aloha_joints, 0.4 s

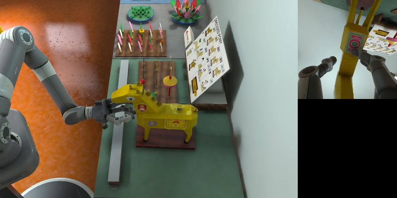R joints -61 75 -26 125 -128 87 74, 583 23 230, 86 -50 10, 51 84 -20, 72, tips 0 -45 176, 30 17 178, 0 51 178, -30 125 157. Torso joints 824. Base. Camera 279 -698 1266, 31 55 -78, 87 -50 -1
[-1.067, 1.304, -0.461, 2.178, -2.230, 1.527, 1.292, 0.48, 0.000, -0.045, 0.176, 0.030, 0.017, 0.178, 0.000, 0.051, 0.178, -0.030, 0.125, 0.157, 0.824, 0.000, 0.000, 0.000]

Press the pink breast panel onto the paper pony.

[-1.098, 1.307, -0.429, 2.189, -2.190, 1.554, 1.279, 0.47, 0.000, -0.045, 0.176, 0.030, 0.018, 0.179, 0.000, 0.051, 0.177, -0.030, 0.125, 0.157, 0.824, 0.000, 0.000, 0.000]
